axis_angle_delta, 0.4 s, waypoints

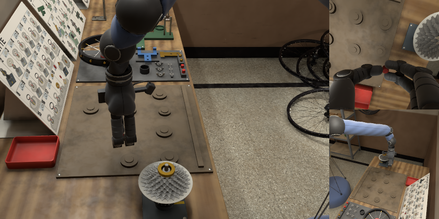R 735 -609 119, 0 -1 -100, 50 86 -1, 3, tips 0 -14 158, 15 11 160, -15 11 160. Base. Camera 1137 -88 728, -58 -54 -62, -70 71 4

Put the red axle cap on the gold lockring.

position: -0.1 9.5 3.0; rotation: 0.09 0.07 0.99 6.6; gripper: 0.1; thumb: 0.0 0.3 -0.1; index: 0.0 -0.2 -0.1; middle: 0.0 -0.2 -0.1
base: 0.0 0.0 0.0
